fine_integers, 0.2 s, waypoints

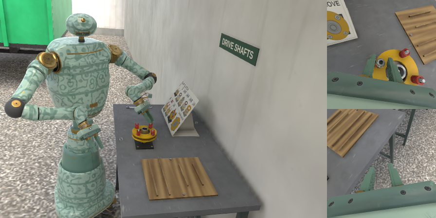R 455 -219 112, 71 4 -71, 5 -100 0, 33. L 461 191 140, 64 18 -75, 28 -96 0, 29. Base. Camera 1398 -995 890, -53 74 -40, 78 61 10
45516,-21883,11181,-28800,-773,-11919,3277,46145,19089,14009,-28230,-4051,-10687,2938,0,0,0

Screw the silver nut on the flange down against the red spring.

45546,-21930,11142,-28797,-770,-11908,3278,46390,19108,14077,-27338,-7976,-8622,2938,6,0,1
